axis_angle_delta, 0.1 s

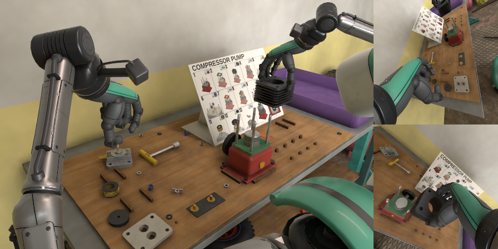R 545 -158 274, -1 3 -100, 98 21 0, 76, tips 15 3 125, 21 93 125, 4 94 125, -13 94 121, -27 90 108. L 418 347 284, 0 0 -100, -65 76 0, 18, tips 17 -24 106, 17 -70 107, 7 -43 74, -10 -41 66, -22 -39 60. Base. Camera -82 492 578, 78 -43 -46, -48 -87 1

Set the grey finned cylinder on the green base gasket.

right position: -0.5 1.6 0.4; rotation: -0.14 -0.36 -0.92 0.3; gripper: 6.1; thumb: 0.0 4.0 -0.6; index: -0.1 -2.2 -0.1; middle: 0.0 -1.2 -0.1; ring: 0.1 -0.6 0.0; little: 0.0 0.1 0.0
left position: -0.1 0.1 0.0; rotation: -0.35 -0.94 0.01 0.1; gripper: 1.9; thumb: 0.0 0.0 0.0; index: 0.0 0.0 0.0; middle: 0.0 0.0 0.0; ring: 0.0 0.0 0.0; little: 0.0 0.0 -0.1
